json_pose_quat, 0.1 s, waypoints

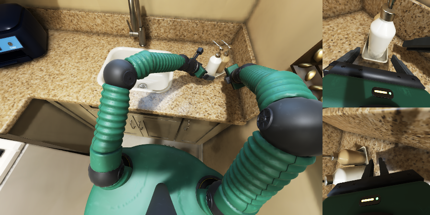R 637 -253 61, 61 -11 -79, -67 -60 -44, 19. L 682 -130 47, 52 -59 -61, -75 -66 0, 110. Base. Camera 96 14 611, 45 10 -89, 23 -97 0
{"right": {"position": [0.637, -0.253, 0.061], "rotation": [0.099, -0.838, 0.438, -0.310], "gripper": 0.019}, "left": {"position": [0.682, -0.130, 0.047], "rotation": [0.180, 0.819, -0.368, 0.401], "gripper": 0.110}, "base": [0.000, 0.000, 0.000]}

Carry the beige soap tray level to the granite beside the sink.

{"right": {"rotation": [0.097, -0.841, 0.434, -0.307]}, "left": {"position": [0.699, -0.149, 0.038], "rotation": [0.171, 0.831, -0.369, 0.379]}}
